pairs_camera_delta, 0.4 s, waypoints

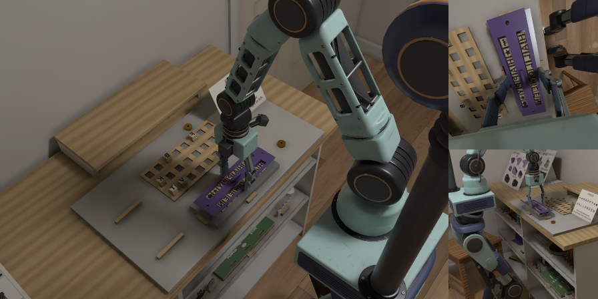R 33 70 1293, 2 65 76, 76 48 -44, 73. Base. Camera 1095, -2 -66 -76

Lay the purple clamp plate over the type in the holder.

position x=+1 y=+9 z=+10 rotation rx=+0.0 ry=+0.0 rz=+0.1 grip=-10 | base forward=+0 left=+0 turn_left=+0.0
